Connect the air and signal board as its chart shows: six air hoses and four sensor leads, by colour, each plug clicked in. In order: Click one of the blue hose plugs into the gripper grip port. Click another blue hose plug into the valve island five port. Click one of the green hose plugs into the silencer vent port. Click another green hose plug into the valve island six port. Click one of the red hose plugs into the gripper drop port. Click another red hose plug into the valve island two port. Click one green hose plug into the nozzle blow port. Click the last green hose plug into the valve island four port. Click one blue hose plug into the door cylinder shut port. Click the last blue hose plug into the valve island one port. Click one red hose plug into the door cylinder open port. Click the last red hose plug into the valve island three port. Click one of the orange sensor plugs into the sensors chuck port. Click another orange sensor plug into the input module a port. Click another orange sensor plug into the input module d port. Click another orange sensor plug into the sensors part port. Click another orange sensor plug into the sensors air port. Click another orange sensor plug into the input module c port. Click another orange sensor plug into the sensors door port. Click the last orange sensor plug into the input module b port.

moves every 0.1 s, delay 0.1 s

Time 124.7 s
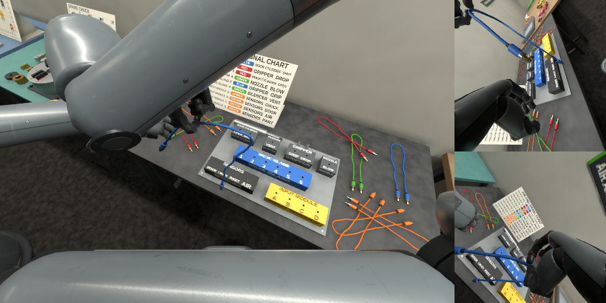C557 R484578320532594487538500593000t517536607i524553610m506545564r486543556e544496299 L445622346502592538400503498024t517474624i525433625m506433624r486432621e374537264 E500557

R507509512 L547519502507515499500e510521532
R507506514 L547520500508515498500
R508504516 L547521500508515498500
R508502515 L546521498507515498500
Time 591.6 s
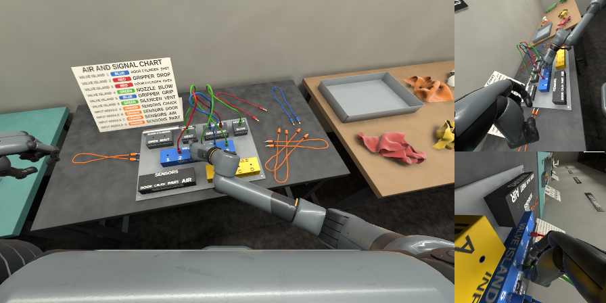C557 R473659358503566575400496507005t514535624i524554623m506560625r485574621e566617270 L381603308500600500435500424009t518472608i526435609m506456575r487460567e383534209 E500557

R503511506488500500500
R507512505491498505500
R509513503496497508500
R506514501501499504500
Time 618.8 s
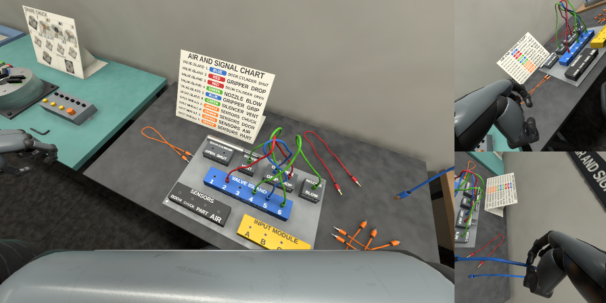C557 R623547294532594512466500594000t517536608i524551609m506545563r486542556e618570211 L381601308501600500435500424009t518472608i526435609m506456575r487460567e383533208 E500557

R500483500e499482499 L500483500e500481500
R500488500e497486497 L500488500e499482501
hold
hold
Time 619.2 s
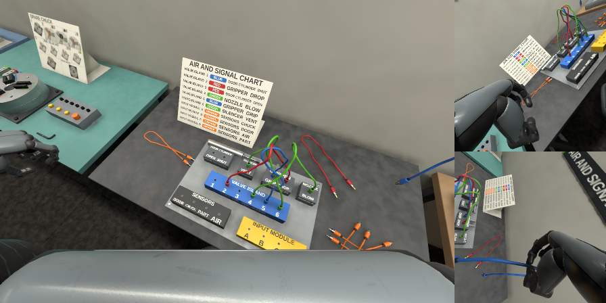C557 R624549294532594512466500594000t517536608i524551609m506545563r486542556e617570210 L381603308501600500435500424009t518472608i526435609m506456575r487460567e382534209 E500557

hold
hold
hold
hold
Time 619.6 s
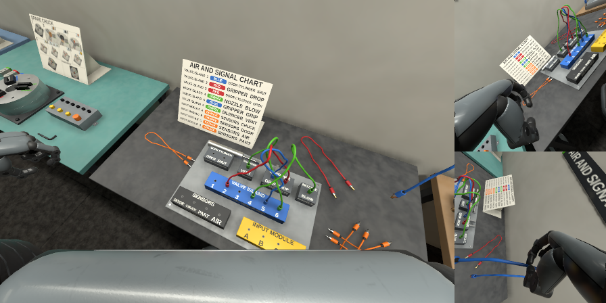C557 R624549294532594512466500594000t517536608i524551609m506545563r486542556e617571210 L381603308501600500435500424009t518472608i526435609m506456575r487460567e382534209 E500557

hold
hold
hold
B499500498
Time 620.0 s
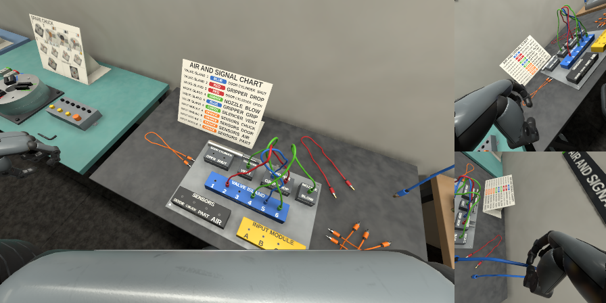C557 R624549294532594512466500594000t517536608i524551609m506545563r486542556e617571210 L381603308501600500435500424009t518472608i526435609m506456575r487460567e382534209 E500557

B497500490
B494500477
R500499498 B490500462
R501499497 L501499499 B486501451
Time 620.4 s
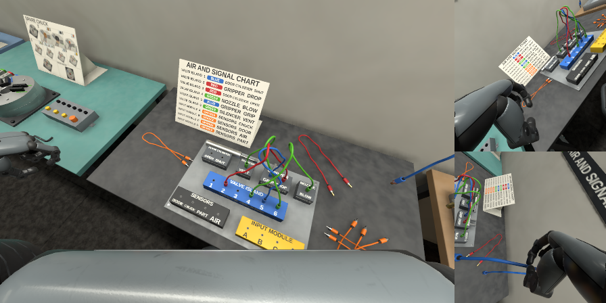C557 R624549294532594512466500594000t517536608i524551609m506545563r486542556e617571209 L381603307501600500435500424009t518472608i526435609m506456575r487460567e383534208 E500557

B483501441
R501500497 L501499499 B482501434
B480501429
L500500501 B479502425
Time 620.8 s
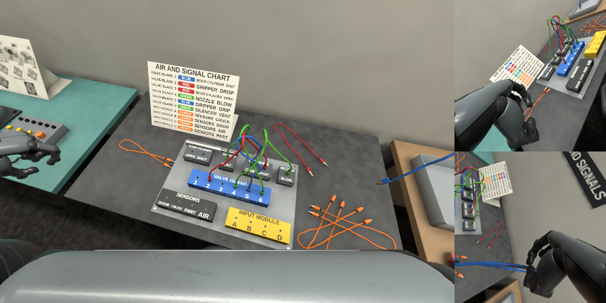C557 R624549294532594512466500594000t517536608i524551609m506545563r486542556e617571210 L381603308501600500435500424009t518472608i526435609m506456575r487460567e382534209 E500557

B478502423
R500499499 B478502424
R500499499500501500500 B479502429
B481501434
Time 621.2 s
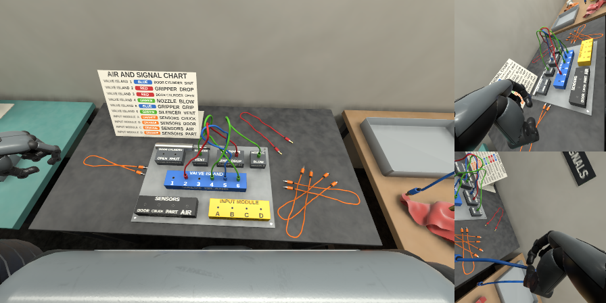C557 R624549294532594512466500594000t517536608i524551609m506545563r486542556e617571209 L381603308501600500435500424009t518472608i526435609m506456575r487460567e382534209 E500557

B483501441
L498501501 B486501450
B489501460
R499500502 B492501473
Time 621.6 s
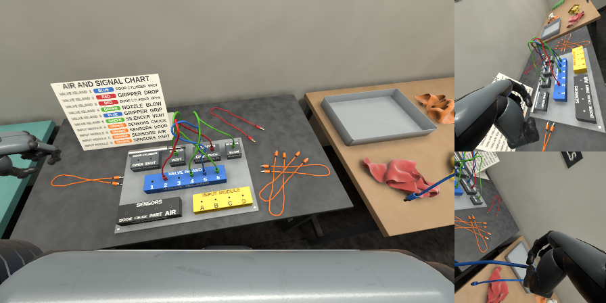C557 R624549294532594512467500594000t517536608i524551609m506545563r486542556e617571210 L381603308501600500435500424009t518472608i526435609m506456575r487460567e382534209 E500557

L499500500 B495500485
R499500502500499499500 L499500499 B497500499
B493500514
B486500532
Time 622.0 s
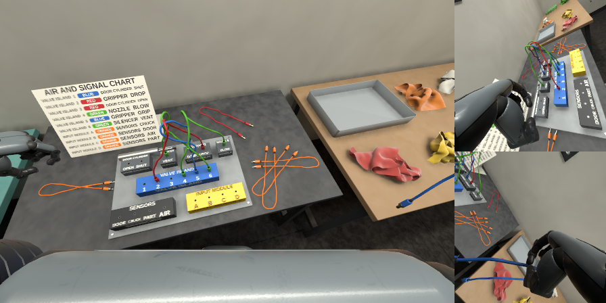C557 R623549294533594512466500594000t517536608i524551609m506545563r486542556e617571210 L381603308500600500435500424009t518472608i526435609m506456575r487460567e382534209 E500557

R499498498 L499500497 B479499548
R499498496 L498499494 B474499560
B470498567
B468498569
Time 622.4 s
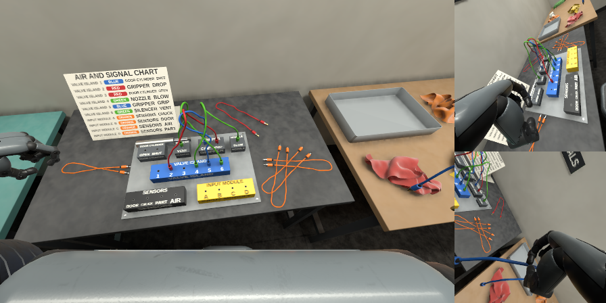C557 R623549294533594512466500594000t517536608i524551609m506545563r486542556e617571209 L381603307501600500435500424009t518472608i526435609m506456575r487460567e383534208 E500557

R500500501 B469498567
B472499559
R501500501 B477499549
B484499536
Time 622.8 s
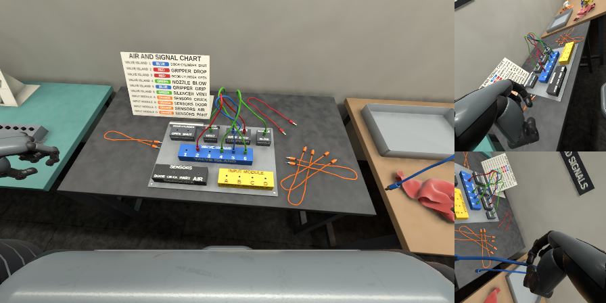C557 R623549295533594512466500594000t517536608i524551609m506545563r486542556e618571210 L381603307501600500435501424009t518472608i526435609m506456575r487460567e383534209 E500557

R501500501 B492500519
L501501504
R502501503
L501500503
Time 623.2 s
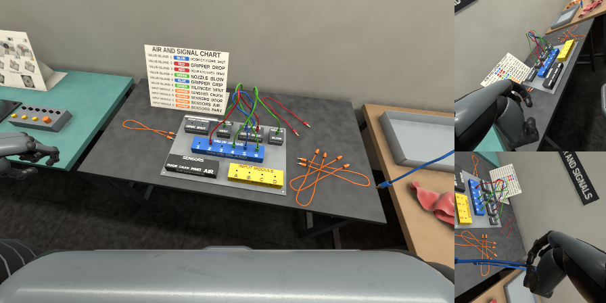C557 R623549294533594512466500594000t517536608i524551609m506545563r486542556e618571211 L381603308501600500435501424009t518472608i526435609m506456575r487460567e383534209 E500557

hold
hold
hold
hold
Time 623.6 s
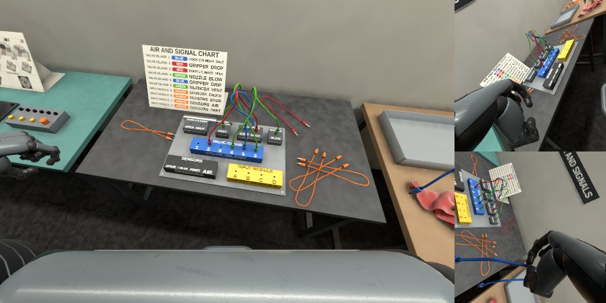C557 R624549294533594512466500594000t517536608i524551609m506545563r486542556e617571210 L381603308501600500435500424009t518472608i526435609m506456575r487460567e382534209 E500557

hold
hold
hold
hold
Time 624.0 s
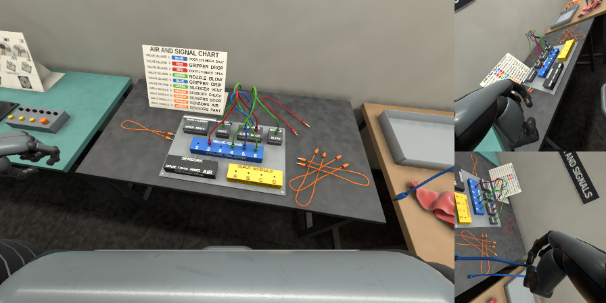C557 R624549294533594512466500594000t517536608i524551609m506545563r486542556e617571210 L381603307501600500435500424009t518472608i526435609m506456575r487460567e382534208 E500557

hold
hold
hold
hold
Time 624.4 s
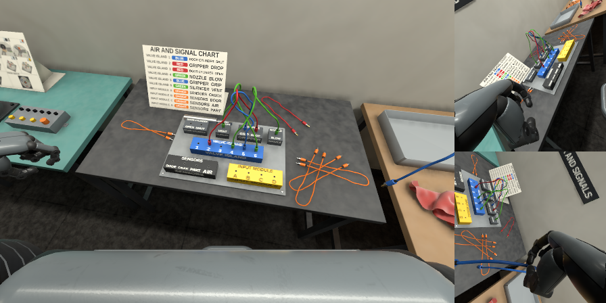C557 R624549294533594512466500594000t517536608i524551609m506545563r486542556e617571210 L381603308501600500435500424009t518472608i526435609m506456575r487460567e382534209 E500557

hold
hold
hold
hold
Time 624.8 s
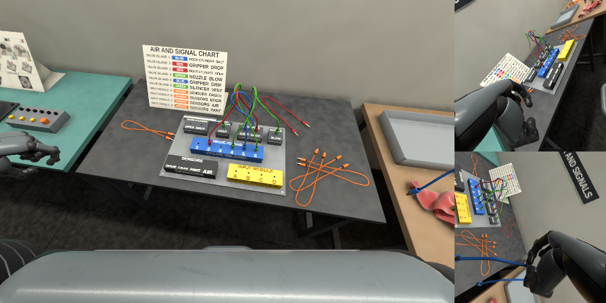C557 R624549294533594512466500594000t517536608i524551609m506545563r486542556e617571210 L381603308501600500435500424009t518472608i526435609m506456575r487460567e382534209 E500557

hold
hold
hold
hold
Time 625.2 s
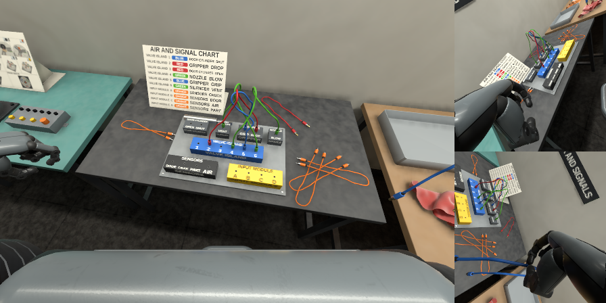C557 R624549294533594512466500594000t517536608i524551609m506545563r486542556e617571210 L381603308501600500435500424009t518472608i526435609m506456575r487460567e382534209 E500557

hold
hold
hold
hold
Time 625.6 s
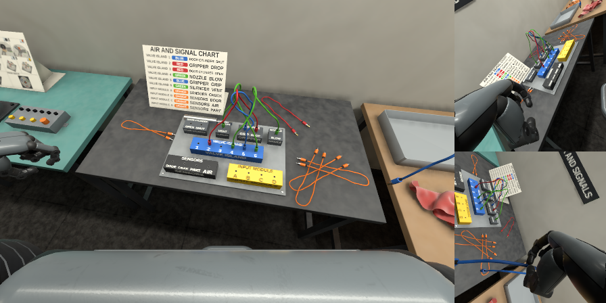C557 R624549294533594512466500594000t517536608i524551609m506545563r486542556e617571210 L381603308501600500435500424009t518472608i526435609m506456575r487460567e382534209 E500557

hold
hold
hold
hold
